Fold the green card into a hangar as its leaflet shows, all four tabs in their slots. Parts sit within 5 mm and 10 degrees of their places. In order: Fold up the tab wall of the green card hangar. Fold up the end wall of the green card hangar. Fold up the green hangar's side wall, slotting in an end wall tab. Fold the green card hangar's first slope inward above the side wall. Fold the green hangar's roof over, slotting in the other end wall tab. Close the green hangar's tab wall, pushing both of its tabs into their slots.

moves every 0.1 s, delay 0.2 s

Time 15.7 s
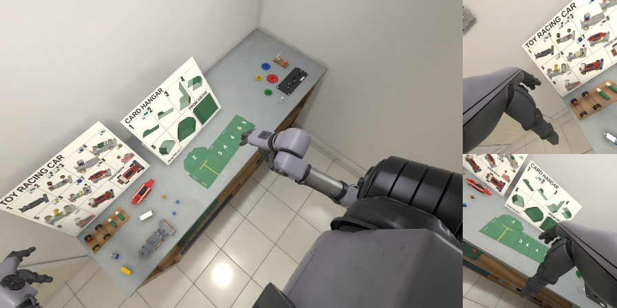C569 R523677320500600500424500564096t515488623i526605624m505606625r484606622l460602603e607638257 L350677223500600500576500435096t515512623i526395624m505394625r484394622l460398603e440637171 E450569

hold
E510499
E534497
E568493
E600490
E621488
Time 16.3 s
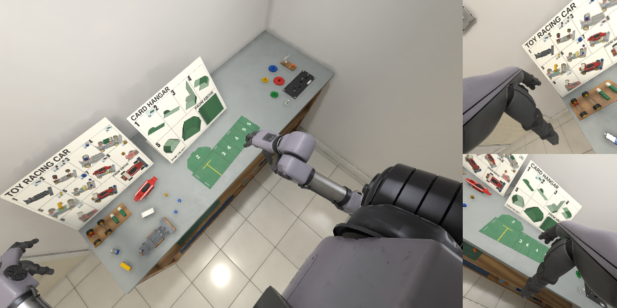C569 R527677319500600500426500568096t515488623i526605624m505606625r484606622l460602603e608638253 L350677229500600500574500432096t515512623i526395624m505394625r484394622l460398603e437637174 E457568

E626487
E615488
E587491
E550495
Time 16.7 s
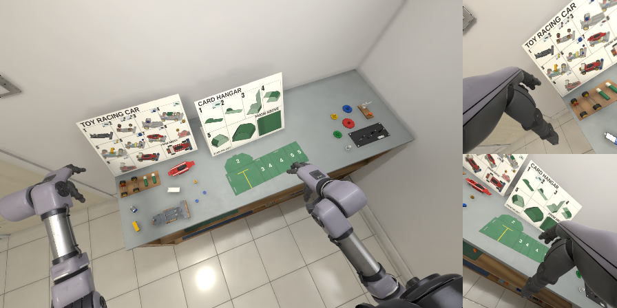C565 R558681305500600500465500594096t515488623i526605624m505606625r484606622l460602603e601642208 L359681305500600500535500406096t515512623i526395624m505394625r484394622l460398603e413642216 E483565

hold
hold
hold
hold
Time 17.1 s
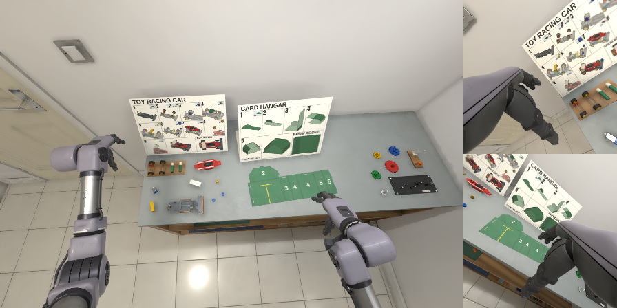C564 R580680277500600500494500600096t515488623i526605624m505606625r484606622l460602603e592641173 L389680335500600500506500400096t515512623i526395624m505394625r484394622l460398603e415640234 E497564

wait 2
Lt501500500i500499500
Lt524485503i501491496m500495499r500499500
Lt552455494i502480490m500483497r499490497l499497498
Lt557426475i504465476m500470490r498479491l499494496
Lt529412456i504469475m500463481r497475486l497486489
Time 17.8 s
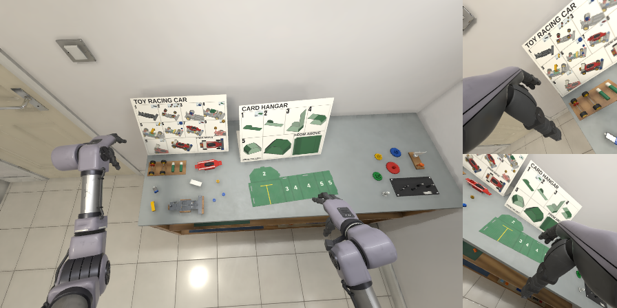C564 R580680276500600500495500600096t515488623i526605624m505606625r484606622l460602603e592641172 L390680336500600500505500400095t542497625i527387621m505387624r484391621l460398603e415640235 E497564

Lt493427458i502483484m500476486r497475482l496481482
Lm500488490l497486486
Lt485484492m500494494r499495496l499495495
Lt491498502i499505506m500510507r501505505l499498497
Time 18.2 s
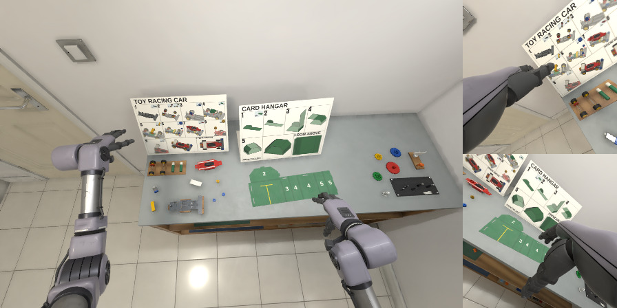C564 R580680277500600500495500600096t515488623i526605624m505606625r484606622l460602603e592641172 L390680336500600500505500400033t566403577i530358598m505352607r480360602l457382590e415640235 E497564

Lt492507511i498514513m500562521r504537519l503512509
Lt486514515i497523519m500603493r508586505l511552513
Lt478519514i498522515m500591449r508594461l516578486
Li498517509r504562441l513566456
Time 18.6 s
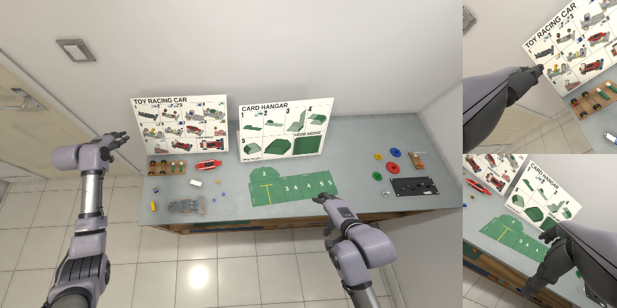C564 R580680277500600500495500600096t515488623i526605624m505606625r484606622l460602603e592641172 L390680336500600500505500400010t556404583i529367608m505390625r483383617l458390597e415640235 E497564

Lt487506501i499510504r501517455l505527451
Lt495505501
Lt497503501i500502501m500499495r500499494
Lm500499495r500499496
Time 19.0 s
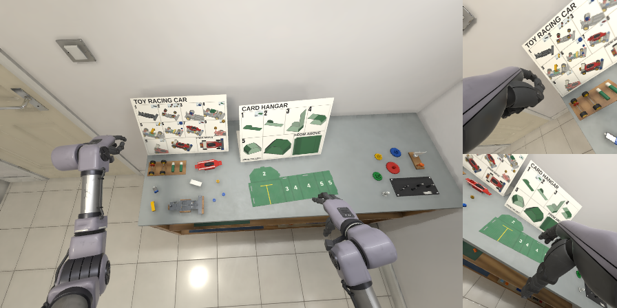C564 R580680276500600500495500600096t515488623i526605624m505606625r484606622l460602603e592641172 L390680336500600500505500400000t534419593i527389621m505461568r489464563l473464556e415640235 E497564

Rm500490500r500497501
Rm500466493r502477499l503488505
Rm500445471r505443480l509458503
Ri500499500m500452457r504441455l513439479
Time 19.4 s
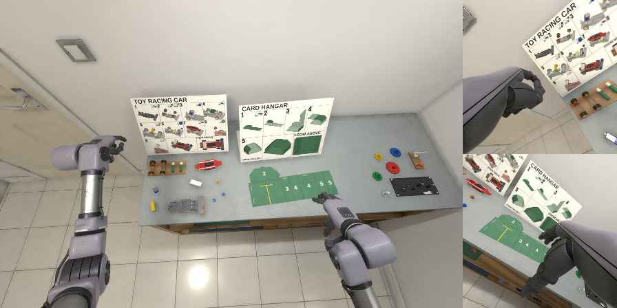C564 R580680276500600500495500600096t515488623i526605624m505600625r484604622l460602603e592641172 L390680336500600500505500400000t533422595i526390621m505460564r489463559l473464555e415640235 E497564

Rm500474462r502463450l509453455
Rr500489468l503480456
Ri500501500m500498493
Rm500500495r500500494l500500493
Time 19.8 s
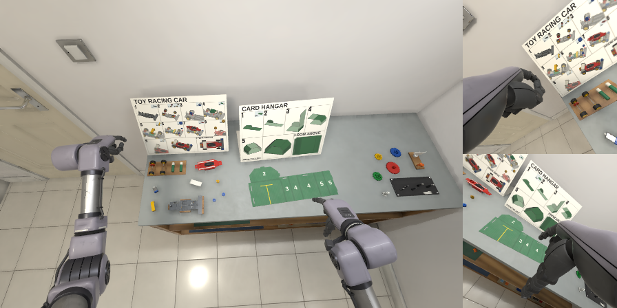C564 R580680276500600500495500600071t515488623i526604625m505544580r489540572l473537567e592641172 L390680336500600500505500400000t533422595i526390621m505460564r489463559l473464555e415640235 E497564

R499499502500499500500t500502501i499493501m500500496l500500498 L502499500500501500500
R494497507500497500500t500505501i499489501 L509497501501503499500
R488494515500494500500t500509501i499489500l500500499 L518494503502505499500
R480490526501490501500t500511501i499490498 L530490505503509498500
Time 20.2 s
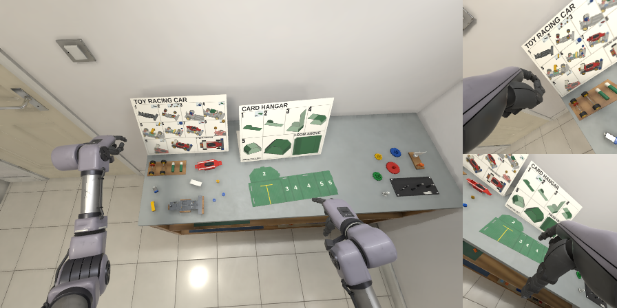C564 R579679278500600500493500600066t515489623i525598626m505544575r489540566l473538560e590642174 L392679336500600501503501400000t533422595i526390621m505460564r489463559l473464555e415641235 E497564

R473486535501487501500t500511501i499490494 L542487507504513497500
R469484541501484501500t500507499i499490489 L549485508504515496500
R466483544501483501500t500504497i500491487 L551483508504516495500
R467483543501483501500t500506492i499491490 L551483509504516495500
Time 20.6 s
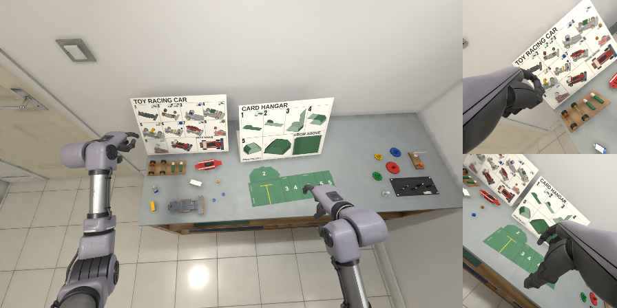C564 R568674292499600501474498597046t515503625i524583619m505544574r489540566l473538559e577652192 L408674338504600506486506401000t533422595i526390621m505460564r489463559l473464555e421643236 E497564

R466483544501482501500t500509488i500496495 L552483509505517495500
R467483543501483501500t500510486i500496499 L551483508505517496500
R467483543502483502500t500510491 L551484508505516496500
R466482544502483502500t500502502i500495499m500500499 L553483509505516495500
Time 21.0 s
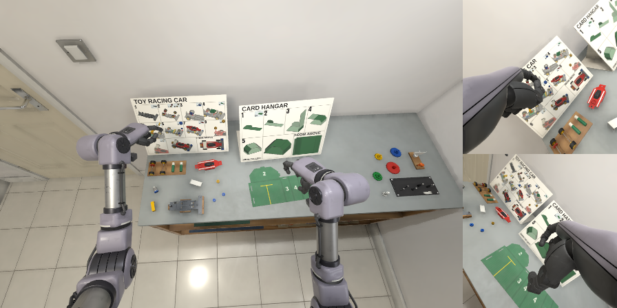C564 R554667310497600502450497587031t515513613i523575610m505544574r489540566l473538559e561654218 L431667342512599510463514408000t533422595i526390621m505460564r489463559l473464555e431644240 E497564

R467482544501483501500t500497502i500499500m500500499 L553483509504516495500
R466483544501483501500t500500498i500501500m500499500 L552483508504517495500
R466483544502483501500m500500501 L552484508505517496500
R467483543502483501500 L551484508505516496500
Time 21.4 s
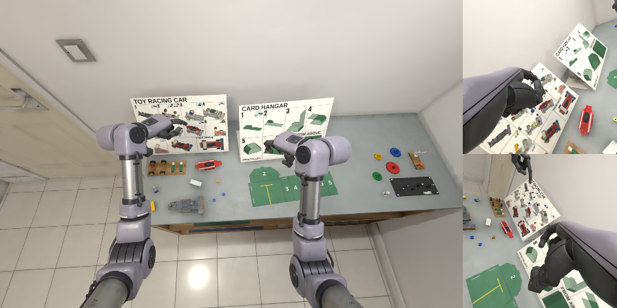C564 R539659330495600503429494571028t515515612i523573609m505543574r489540566l473538559e551647242 L454659346522597513443523421000t533422595i526390621m505460564r489463559l473464555e443641246 E497564

R467483543502483501500t500502499 L550484508504516495500
R467483544502483502500 L547484509504515495500
R467484542502484502500t500502500 L541487507504513497500
R469484540502485501500 L531490505503509497500
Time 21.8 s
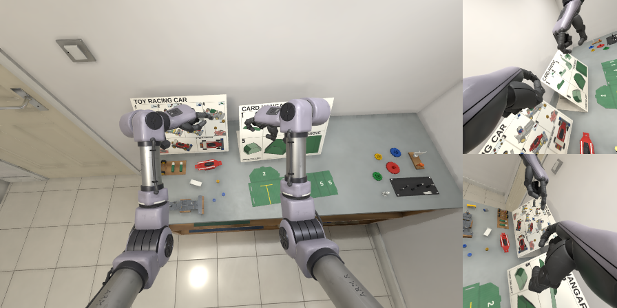C564 R526653346493600503415492552026t515518609i523574610m505544575r489540566l473538559e546637258 L474653349529595514430531436000t533422595i526390621m505460564r489463559l473464555e452638252 E497564

R474486535501487501500 L518494503501505498500
R481490526501491501500 L508498501500503499500
R488494516501494501500
R495499507
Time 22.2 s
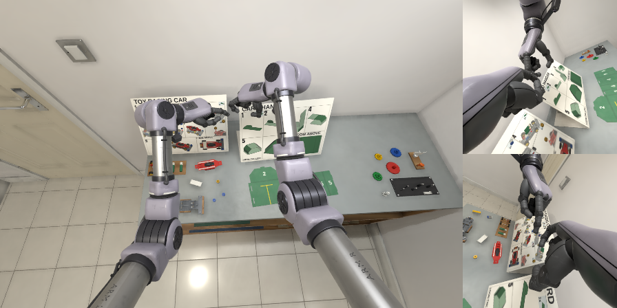C564 R513646362491600502406490532024t516519609i523574610m505544575r489540566l473538559e543617276 L485649351534593513424535446000t533422595i526390621m505460564r489463559l473464555e458633257 E497564

R499501502501500500500
hold
hold
R500500500
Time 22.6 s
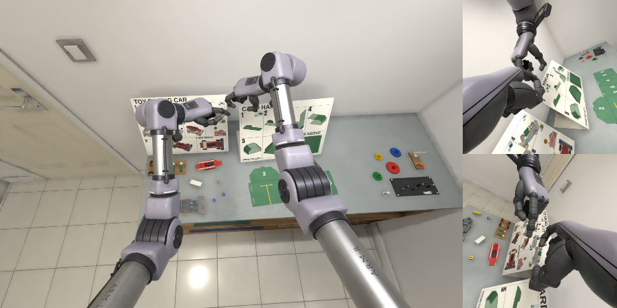C564 R511645365490599503405490529024t516519609i523574610m505544575r489540566l473538559e542609281 L486649351534593513423536447000t533422595i526390621m505460564r489463559l473464555e458633257 E497564

hold
B499497499
B496489498
B493479497
B490470495
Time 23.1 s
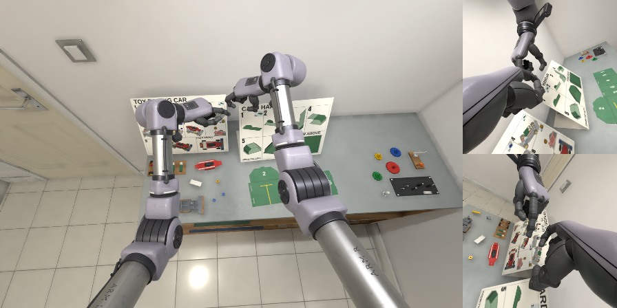C563 R511643368490599503405490530024t516519609i523574610m505544575r489540566l473538559e542607283 L486647355534593513423536447000t533422595i526390621m505460564r489463559l473464555e458630261 E497564

B487461493
B484454491
B481447490
B479442490
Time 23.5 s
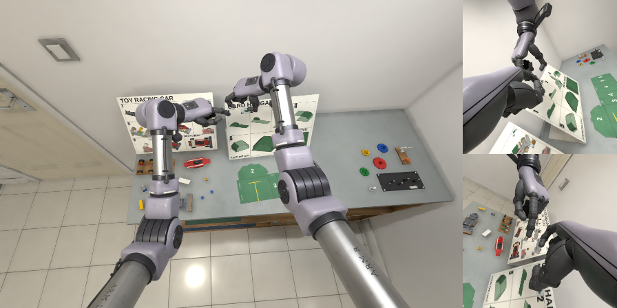C563 R513643367490599503405490531024t516519609i523574610m505544575r489540566l473538559e540607282 L487647353534593512422536448000t533422595i526390621m505460564r489463559l473464555e456630260 E497564

B479439489
B478437489
B477435488
B477436488
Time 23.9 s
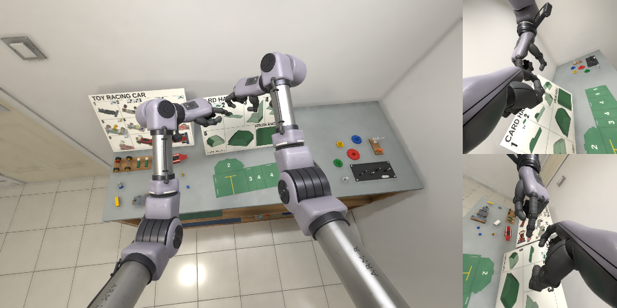C564 R518647361490599503405490530024t516519609i523574610m505544575r489540566l473538559e548612276 L492651348534593513423536447000t533422595i526390621m505460564r489463559l473464555e464635254 E497564

B478438489
B481443490
B482448491
B484455491
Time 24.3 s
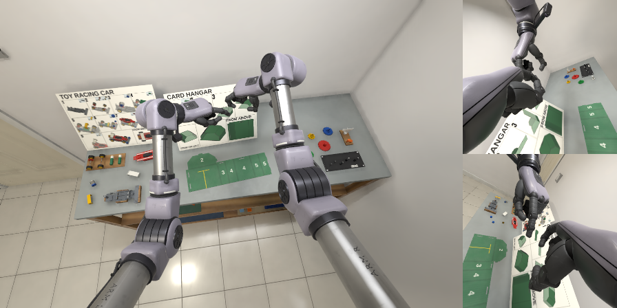C564 R514644364490599503405490530024t516519609i523574610m505544575r489540566l473538559e540609280 L488649351534593512423536447000t533422595i526390621m505460564r489463559l473464555e456632258 E497564

B486462493
B490470494
B493479496
B496489498
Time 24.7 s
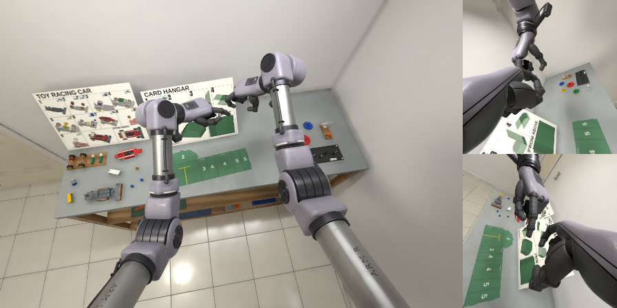C564 R513647362490599503405490529024t516519609i523574610m505544575r489540566l473538559e542612277 L488651348534593513424536446000t533422595i526390621m505460564r489463559l473464555e459634254 E497564

hold
hold
hold
hold
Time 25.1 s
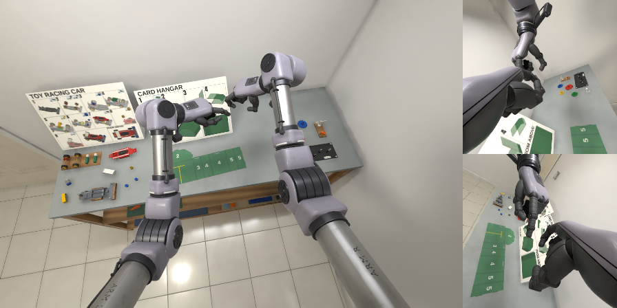C563 R508644368490599503405490530024t516519609i523574610m505544575r489540566l473538559e538609283 L482648354534593513423536447000t533422595i526390621m505460564r489463559l473464555e455632260 E497564

hold
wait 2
R500502500 L500502500
R500506500e500506500 L500506500e500506500
R500510500e500511500 L500510500e500511500
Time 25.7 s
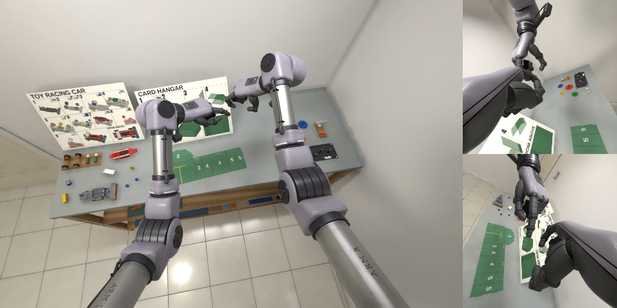C563 R508644368490599503405490530024t516519609i523574610m505544575r489540566l473538559e538609283 L482648354534593513423536447000t533422595i526390621m505460564r489463559l473464555e455632260 E497564

R500513499e500514500 L500513500e500514500
R500516500e500517500 L500515500e500516500
R500520500e500519500 L500520500e500520500
R500524500e500521500 L500524499e500522499
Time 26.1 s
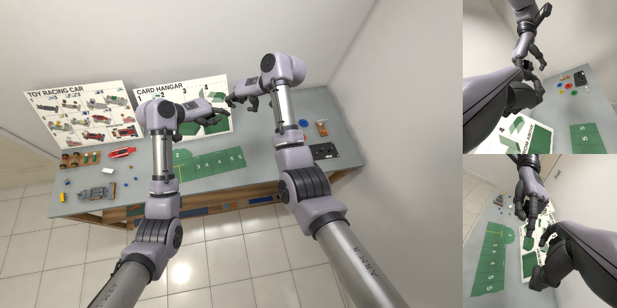C565 R516646364490599503405490529024t516519609i523574610m505544575r489540566l473538559e547612280 L490650350534593513424536446000t533422595i526390621m505460564r489463559l473464555e463635256 E497564

R500525500e500522500 L500526500e500522499
R500524500e500521500 L500523500e500521500
R500522500e500521500 L500521500e500521500
R500521500e500521500 L500522500e500521500
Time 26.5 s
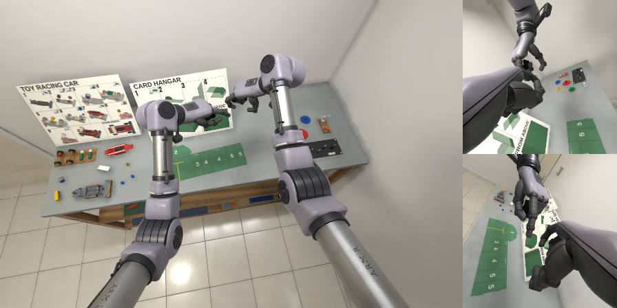C564 R511647366490599503405490530024t516519609i523574610m505544575r489540566l473538559e542612281 L486652352534593513423536447000t533422595i526390621m505460564r489463559l473464555e458635258 E497564

R500519500e500520500 L500520500e500520500
R500520500e500521500 L500520500e500520500
R500519500e500520500 L500519500e500520500
R500521500e500520500 L500520500e500520500
